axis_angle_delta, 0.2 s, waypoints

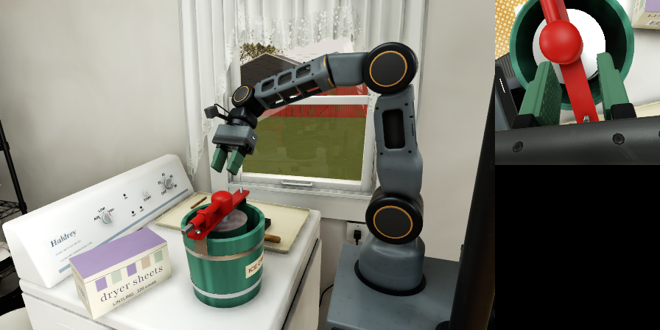R 467 76 296, 11 64 -76, 99 -16 0, 36. Base. Camera 138 698 525, 38 -87 -31, -92 -39 -4

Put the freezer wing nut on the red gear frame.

position: 1.1 -5.7 -2.3; rotation: 0.08 -0.04 -1.00 5.0
base: 0.0 0.0 0.0
